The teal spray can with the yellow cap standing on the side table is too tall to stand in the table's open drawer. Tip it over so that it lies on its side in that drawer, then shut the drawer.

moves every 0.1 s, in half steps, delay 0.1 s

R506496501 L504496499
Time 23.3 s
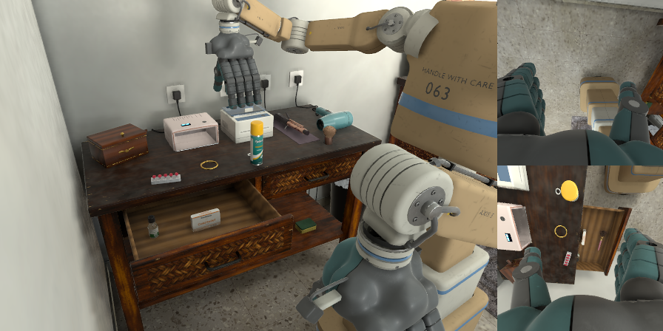C529 R488580515500600501551500414156t500404681i543593684m514593684r486593684l457593684e546545565 L542615322501600500448500585156t500597680i543407683m514407683r486407683l457407683e613576353

R504496501498502500500t500506500i500494500m500494500r500494500l500494500
R507498505498504498500t500511500i500489500m500489500r500489500l500489500
R508498511495508495500t500511500i500489500m500489500r500489500l500489500 L504498501
R510498515491512491500t500510499i500489500m500489500r500489500l500489500
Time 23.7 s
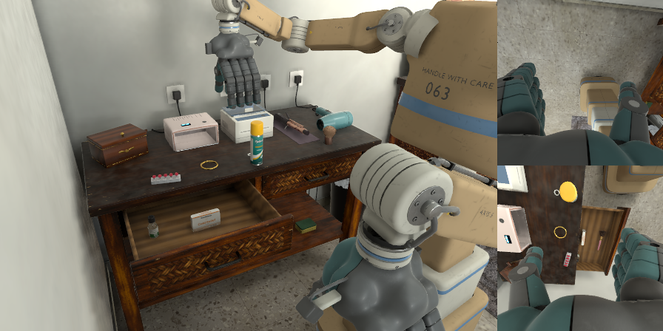C529 R488580516502600499549498413148t500411682i543585684m514585684r486585684l457585684e547544566 L542615322501600500448500586156t500597680i543407683m514407683r486407683l457407683e613576353

R513500520488518486500t500509499i500489500m500489500r500489500l500489500
R514504526485522482500t500509499i500490499m500490499r500490499l500490499
R514504528483526482500t500510499i500490499m500490499r500490499l500490499
R516504528483526482500t500510500i500489500m500489500r500489500l500489500
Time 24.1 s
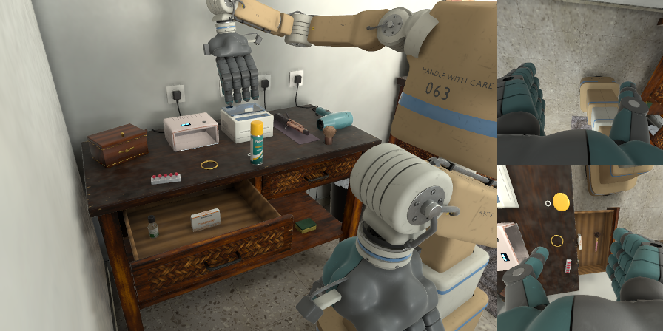C529 R490581520512599488535484408124t500422681i543571684m514571684r486571684l457571684e550540569 L542615322501600500448500586156t500597680i543407683m514407683r486407683l457407683e613576353

R518502530483526482500t500511500i500488500m500488500r500488500l500488500
R518504530483526482500t500511500i500488500m500488500r500488500l500488500
R518504528483526482500t500511500i500495500m500495500r500495500l500495500
R518504528483526482500t500511500i500495500m500495500r500495500l500495500
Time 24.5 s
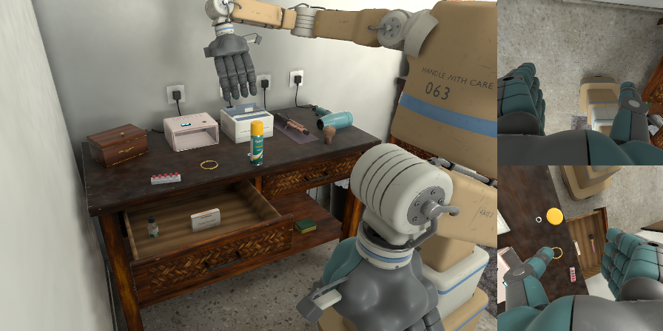C529 R493583526522593472513469406099t500433681i543558683m514558683r486558683l457558683e555534575 L542615322501600500448500585156t500597680i543407683m514407683r486407683l457407683e613576353

R518506530483526482500t500502500i500498500m500498500r500498500l500498500
R520506529483526482500t500508500i500494500m500494500r500494500l500494500
R520506527483526482500t500504500i500498500m500498500r500498500l500498500
R522506527483526482500t500506500i500498500m500498500r500498500l500498500
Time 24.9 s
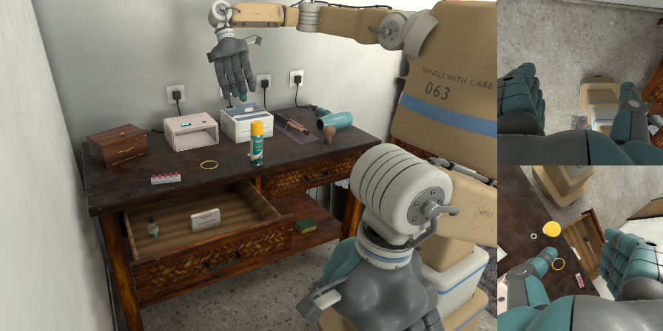C529 R496585532527585455488456411087t500441681i543554684m514554684r486554684l457554684e560530578 L542615322501600500448500586156t500597680i543407683m514407683r486407683l457407683e613576353

R522508527483526482500t500513499i500495500m500495500r500495500l500495500
R524508529486526484500t500501500i500501500m500501500r500501500l500501500
R526508527486526484500t500498500i500501500m500501500r500501500l500501500
R526506525483526482500
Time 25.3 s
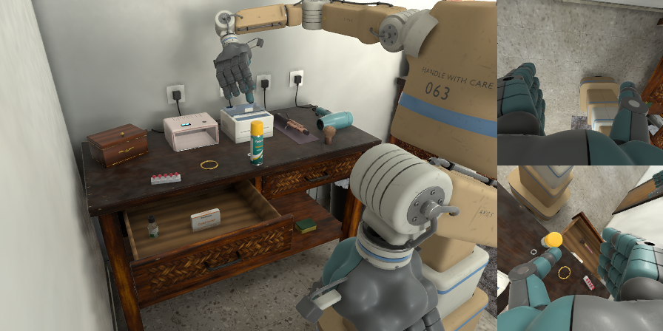C529 R499588538527575439465449422079t500447680i543552684m514552684r486552684l457552684e564527581 L542615322501600500448500586156t500597680i543407683m514407683r486407683l457407683e613576353

R526508525483526482500i500501500m500501500r500501500l500501500
R528512524484526484500
R527512522486528484500
R527510522486528484500
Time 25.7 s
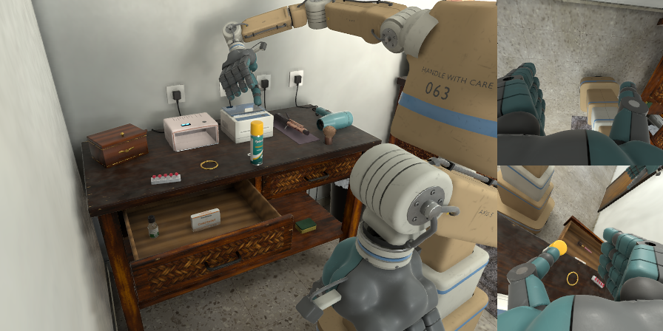C529 R504591543520561424440446441083t500444681i543553684m514553684r486553684l457553684e570525584 L542615322501600500448500586156t500597680i543407683m514407683r486407683l457407683e613576353

R527510522486528484500
R529510520486528484500
R529512518484528486500
R529512518484528486500
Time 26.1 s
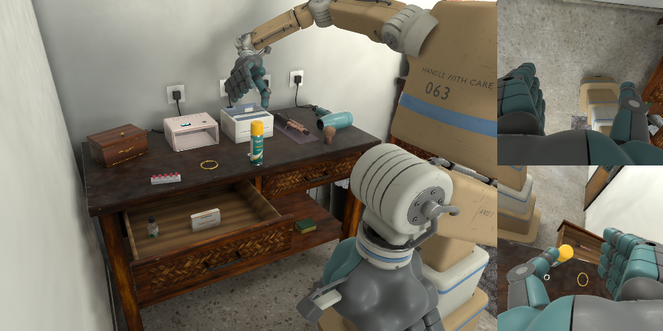C529 R507594548510551415425448459084t500444681i543553684m514553684r486553684l457553684e573524586 L542615322501600500448500585156t500597680i543407683m514407683r486407683l457407683e613576353

R531514518486528486500
R531516516486528486500
R530516514486530486500
R528518514486530486500
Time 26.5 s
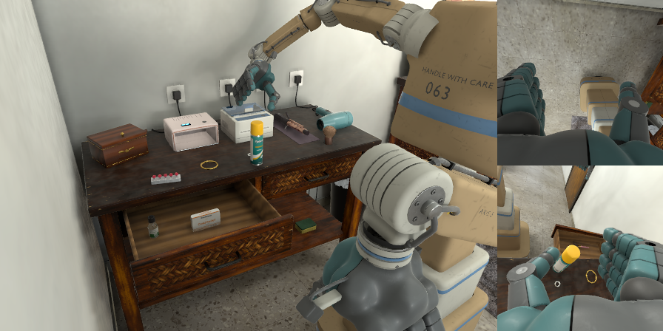C529 R512599552495540409413453484084t500444681i543553684m514553684r486553684l457553684e579523589 L542615322501600500448500585156t500597680i543407683m514407683r486407683l457407683e613576353

R528518512486528486500
R528520510486530486500
R525524508486530486500
R527528506486528486500
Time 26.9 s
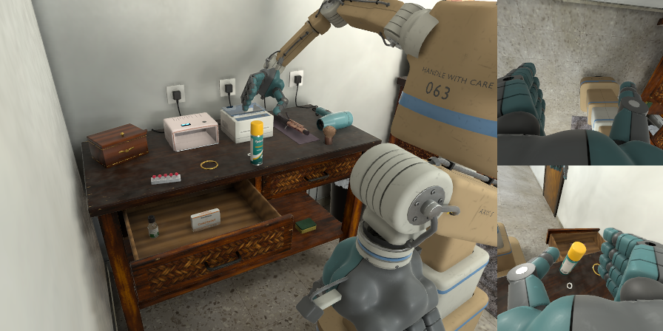C529 R518605555476530408407464513084t500444681i543553684m514553684r486553684l457553684e588526593 L542615322501600500448500586156t500597680i543407683m514407683r486407683l457407683e613576353

R525530503486528486500
R523532503486530486500
R520536501486530486500
R516542500484528486500
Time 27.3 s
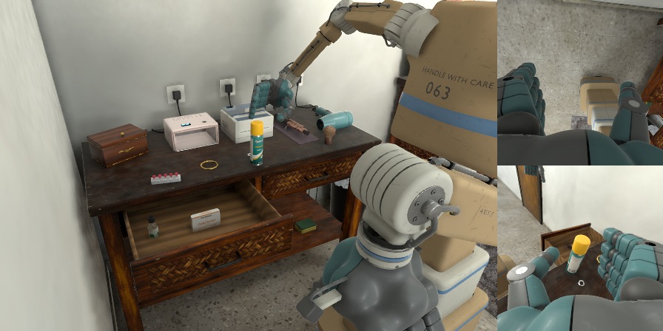C529 R521612556460524412409476534084t500444681i543553684m514553684r486553684l457553684e597531595 L542615322501600500448500585156t500597680i543407683m514407683r486407683l457407683e613576353

R510546499484526486500
R506552499486526484500
R501552496488522486500
R497548490490518489500
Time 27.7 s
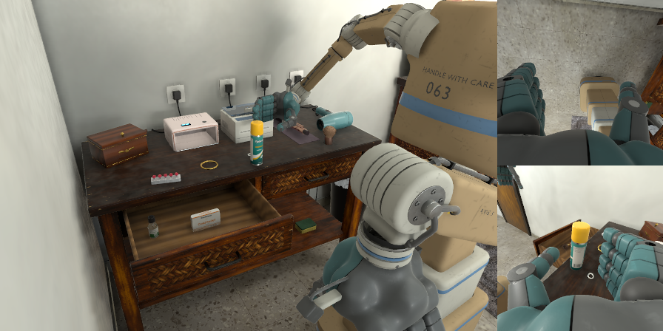C529 R522623555445519419417491554084t500444681i543553684m514553684r486553684l457553684e609545596 L542615322501600500448500585156t500597680i543407683m514407683r486407683l457407683e613576353

R494536487493514491500
R496520488495508495500
R499508492
hold
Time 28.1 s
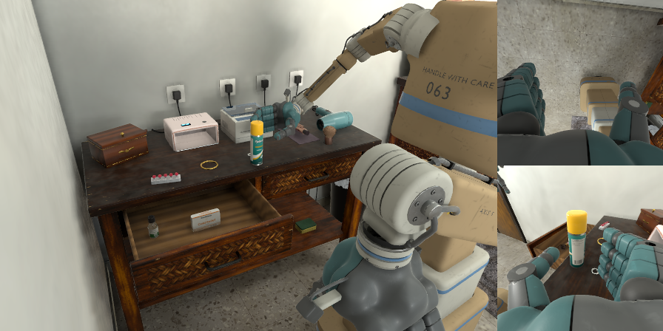C529 R521631553439517423421499562084t500444681i543553684m514553684r486553684l457553684e614557594 L542615322501600500448500585156t500597680i543407683m514407683r486407683l457407683e613576353

hold
hold
hold
hold
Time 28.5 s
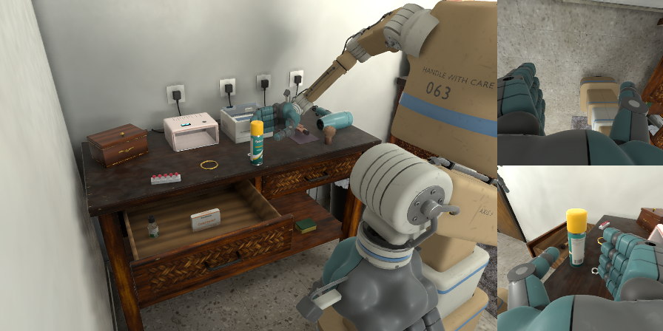C529 R521631553439517423421499562084t500444681i543553684m514553684r486553684l457553684e614557594 L542615322501600500448500586156t500597680i543407683m514407683r486407683l457407683e613576353

R506494499
R506492499
hold
hold
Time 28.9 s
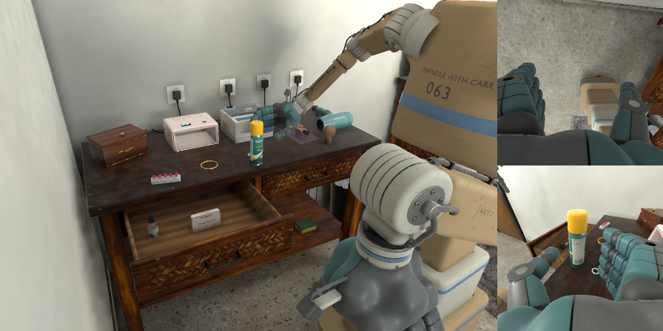C529 R521631553439517423421499562084t500444681i543553684m514553684r486553684l457553684e615556594 L542615322501600500448500585156t500597680i543407683m514407683r486407683l457407683e613576353

R499500496500502498500
R497504490
R493508479
R490512469498502500500
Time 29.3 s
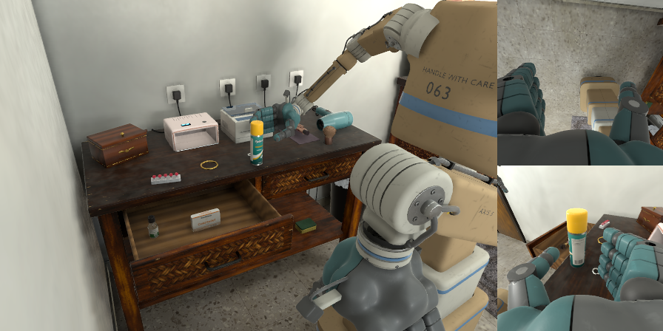C529 R520632552439518423422500562084t500444681i543553684m514553684r486553684l457553684e615557594 L542615322501600500448500585156t500597680i543407683m514407683r486407683l457407683e613576353

R485512464
R482512462
R483508466
R484506474
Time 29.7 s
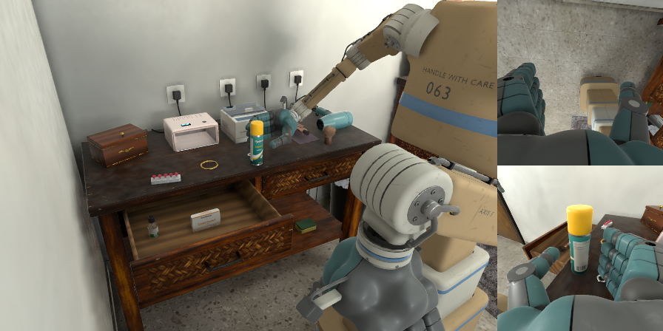C529 R516636543438517423422500563084t500444681i543553684m514553684r486553684l457553684e614565591 L542615322501600500448500585156t500597680i543407683m514407683r486407683l457407683e613576353

R487504480
R492500485
R497498490
R499498494
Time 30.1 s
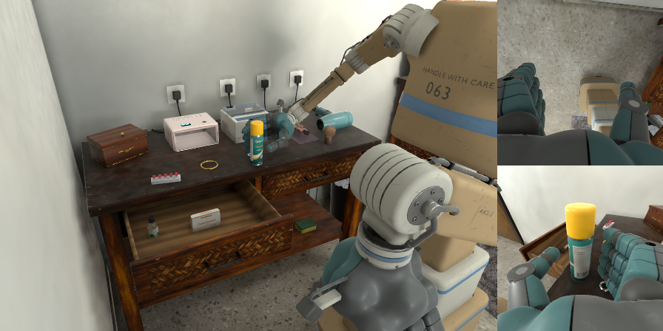C529 R513637540438517423422500563084t500444681i543553684m514553684r486553684l457553684e613568590 L542615322501600500448500585156t500597680i543407683m514407683r486407683l457407683e613576353

R499498496
hold
hold
Rt500502500i500497500m500497500r500497500l500497500
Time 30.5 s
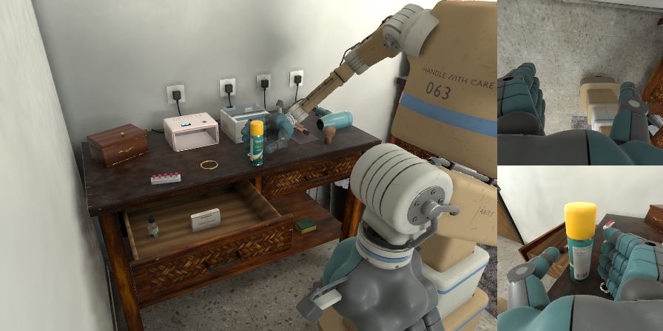C529 R512637539438517424422500563084t500444681i543553684m514553684r486553684l457553684e613568590 L542615322501600500448500585156t500597680i543407683m514407683r486407683l457407683e613576353

Rt500508500i500492500m500492500r500492500l500492500
Rt500512500i500488500m500488500r500488500l500488500
Rt500512500i500488500m500488500r500488500l500488500
Rt500512500i500488500m500488500r500488500l500488500
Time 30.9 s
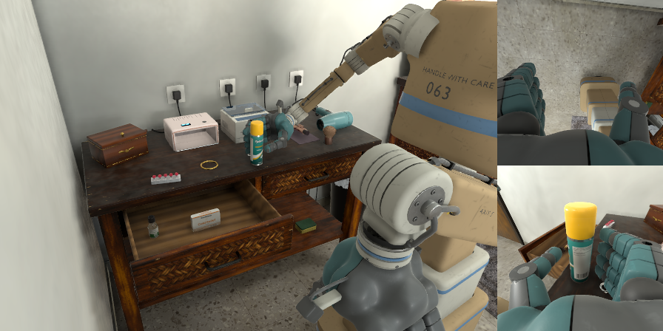C529 R512637539438517424422500563068t500451681i543544684m514544684r486544684l457544684e613568590 L542615322501600500448500585156t500597680i543407683m514407683r486407683l457407683e613576353

Rt500512500i500488500m500488500r500488500l500488500
Rt500512500i500489500m500489500r500489500l500489500
Rt500511500i500495500m500495500r500495500l500495500
Rt500501500i500499500m500499500r500499500l500499500
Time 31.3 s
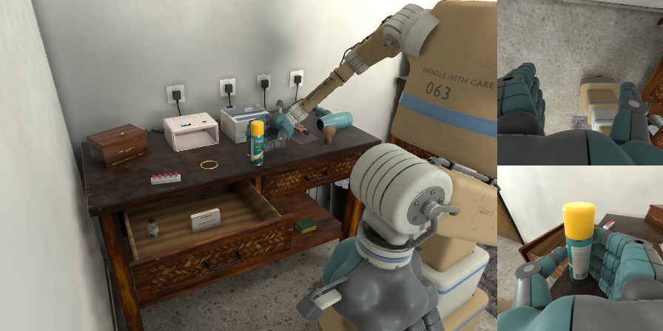C529 R512637539438517424422500563044t500462681i543532684m514532684r486532684l457532684e613568590 L542615322501600500448500585156t500597680i543407683m514407683r486407683l457407683e613576353

Rt500509498i500497499m500497499r500497499l500497499
Rt500516495i500493498m500493498r500493498l500493498
Rt500521493i500491497m500491497r500491497l500491497
hold
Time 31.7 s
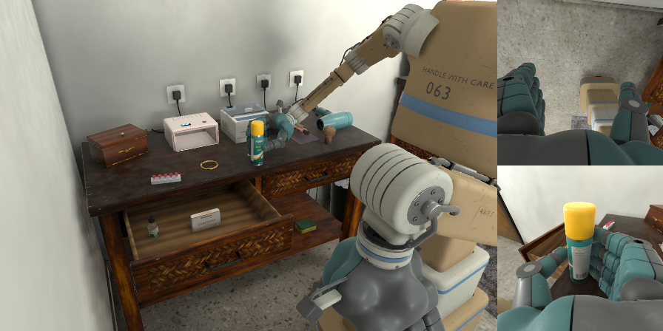C529 R512637539438517424422500563043t500463681i543531684m514531684r486531684l457531684e613568590 L542615322501600500448500585156t500597680i543407683m514407683r486407683l457407683e613576353

Rt500520494i500490498m500490498r500490498l500490498
Rt500521494
Rm500489497r500489497
hold
